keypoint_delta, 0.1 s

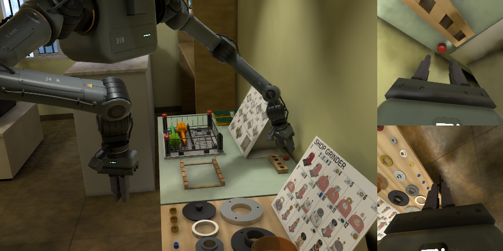R -199 491 842, -1 100 0, -98 -1 19, 12. L 420 679 1537, 33 91 24, -58 0 82, 46. Base. Camera 742, -2 34 94, 100 4 0

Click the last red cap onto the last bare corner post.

L500508501
